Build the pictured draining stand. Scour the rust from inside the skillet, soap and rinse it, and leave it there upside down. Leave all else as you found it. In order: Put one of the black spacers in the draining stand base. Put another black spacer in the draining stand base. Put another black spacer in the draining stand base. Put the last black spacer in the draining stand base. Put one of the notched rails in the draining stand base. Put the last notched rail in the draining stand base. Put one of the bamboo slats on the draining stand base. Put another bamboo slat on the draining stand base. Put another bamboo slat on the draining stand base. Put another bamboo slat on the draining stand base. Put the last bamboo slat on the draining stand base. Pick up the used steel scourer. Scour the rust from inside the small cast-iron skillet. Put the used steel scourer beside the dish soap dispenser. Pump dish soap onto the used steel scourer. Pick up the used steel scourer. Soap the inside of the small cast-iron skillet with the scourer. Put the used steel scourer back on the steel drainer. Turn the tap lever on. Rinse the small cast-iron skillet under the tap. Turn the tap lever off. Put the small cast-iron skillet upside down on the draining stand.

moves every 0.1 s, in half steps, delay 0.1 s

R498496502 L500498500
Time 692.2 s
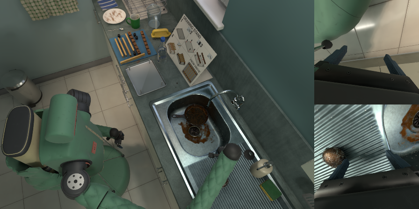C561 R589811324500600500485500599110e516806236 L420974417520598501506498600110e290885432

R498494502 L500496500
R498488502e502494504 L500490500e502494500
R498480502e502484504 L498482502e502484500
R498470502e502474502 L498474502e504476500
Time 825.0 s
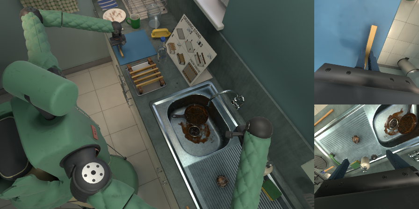C561 R589733322500600500486500599110e548727213 L429813546500600500407500464011e317710511

L502450495
L510428484
L519426470500502500500
L527438457500520500500
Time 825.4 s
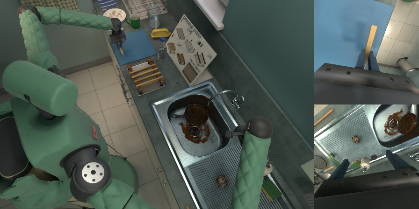C561 R589733322500600500486500599110e548727213 L431801543500600500407500464011e316704511

L539460444500540500500
L547482438500554500500
L548494435500562500500
L545500434500566500500
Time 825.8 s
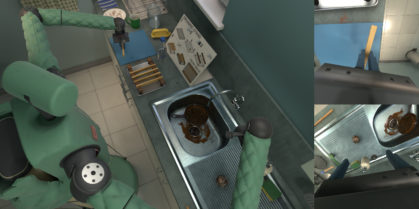C561 R589733322500600500486500599110e548727213 L441797531500600500400500499011e318713512

L547498433500566500500
L547496433500566500500e542580508
L549498433500566500500
L547498433500566500500
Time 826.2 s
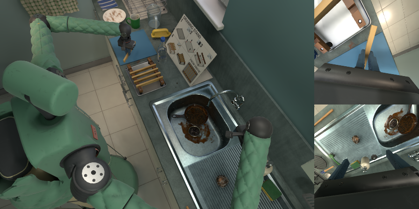C561 R589733322500600500486500599110e548727213 L451797517500600500412500547011e325726513

L547500433500564500500
L546498436500564500500
L545498434500564500500
L537498445500552500500
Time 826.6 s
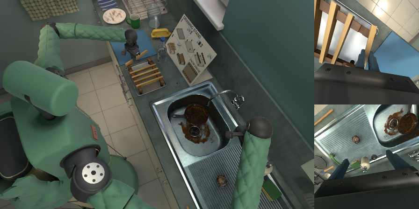C561 R589733322500600500486500599110e548727213 L461797504500600500443500582011e335739514

L528498459499540498500
L515498477499522498500
hold
L499496498500502500500
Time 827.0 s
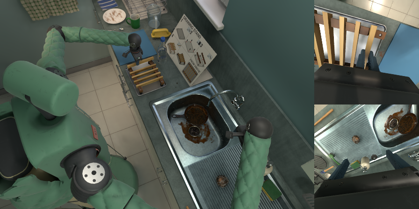C561 R589733322500600500486500599110e548727213 L465797498500600500460500591011e339744514

hold
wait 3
L497498499
L496498500
hold
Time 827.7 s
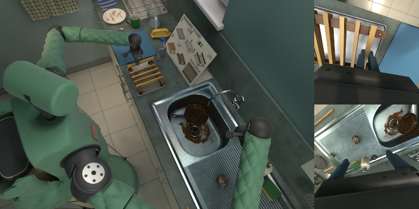C561 R589733322500600500486500599110e548727213 L465797498500600500460500592011e339744514

hold
hold
hold
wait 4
L497514495
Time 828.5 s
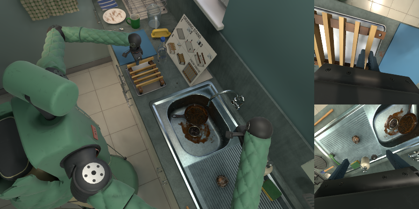C561 R589733322500600500486500599110e548727213 L465797499500600500460500592011e339744514

L496530493
L497528495
L497512499
L496502500
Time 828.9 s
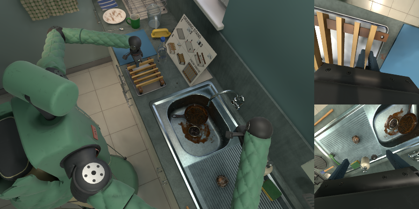C561 R589733322500600500486500599110e548727213 L465802498500600500460500592011e339745513

L496500502
L496498502
L497498504
L498502501
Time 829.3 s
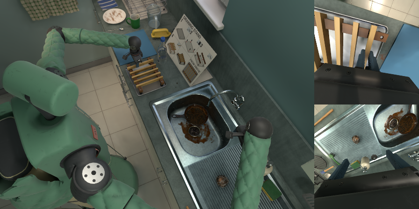C561 R589733322500600500486500599110e548727213 L464803498500600499460501592011e338745513

L497508499503500501500
L499510498
L499508498
L500502500
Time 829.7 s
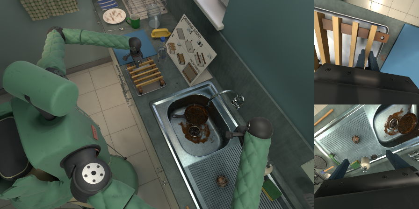C561 R589733322500600500486500599110e548727213 L465805498500600500460500592011e339746513

L502500499
L503500501
L504502500
L500504500
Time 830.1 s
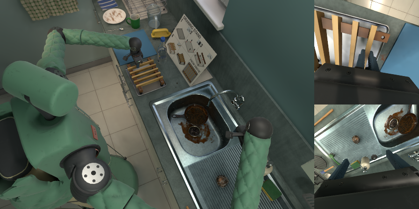C561 R589733322500600500486500599110e548727213 L465805499500600500460500592011e340747513

L496504497
hold
L496500497
hold
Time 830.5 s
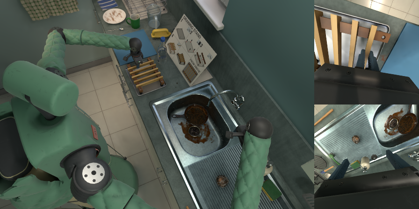C561 R589733322500600500486500599110e548727213 L465806498500600500460500592011e339747513

hold
E498500
E483501
E454501
E419502
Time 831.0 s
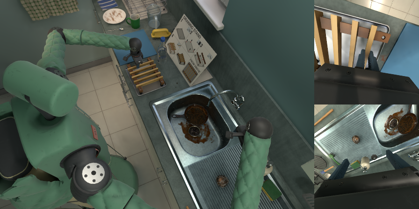C561 R589733322500600500486500599110e548727213 L465806498500600500460500592011e339747513

E389502
E372502
E370502
E384502
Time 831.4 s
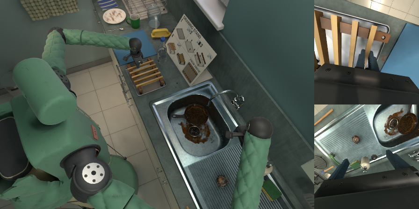C561 R589733322500600500486500599110e548727213 L465806498500600500460500592011e339747513

E414501
hold
hold
hold
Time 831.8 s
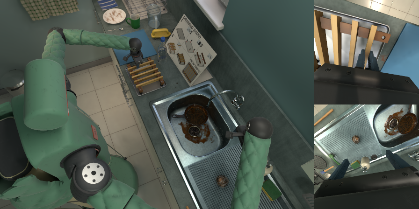C561 R589733322500600500486500599110e548727213 L465806498500600500460500592011e339747513

hold
hold
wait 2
Le512502503
Le513490507
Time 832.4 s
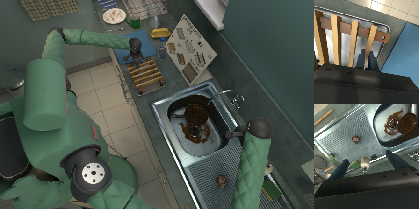C561 R589733322500600500486500599110e548727213 L465806498500600500460500592011e339746513

Le514480510
Le516478510
Le514478510
Le514480510
